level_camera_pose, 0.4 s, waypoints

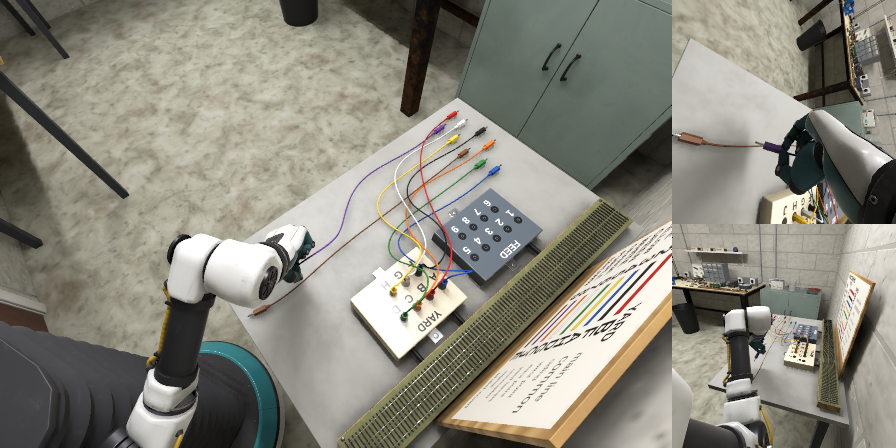R -98 605 235, 35 93 -7, -16 13 98, 0, tips 17 38 106, 19 53 107, 7 45 62, -10 43 56, -22 42 51. Base. Camera 694, -4 88 47, 100 5 0
R475651309535593493484513598000t500500500i500500500m500500500r500500500l500500500 B500500500

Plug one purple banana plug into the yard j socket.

R494648302570571491509505600000t502513493i503489493l501499501
